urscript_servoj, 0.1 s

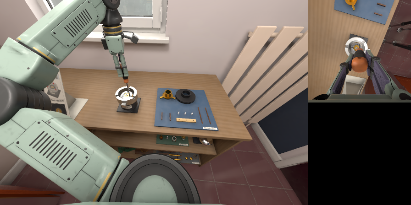R joints -70 113 65 92 65 112 48, 663 151 266, 0 0 -100, -98 -18 0, 31. Torso joints 593. Base. Camera 235 1 521, 67 1 -74, 1 -100 0
servoj([-1.2251, 1.9644, 1.1383, 1.6046, 1.1286, 1.9533, 0.8368])
rq_move(189)
set_torso([0.593])
set_base([0.000, 0.000, 0.0000])

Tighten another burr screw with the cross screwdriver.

servoj([-1.2170, 1.9536, 1.1315, 1.6079, 1.1459, 1.9634, 1.3445])
rq_move(209)
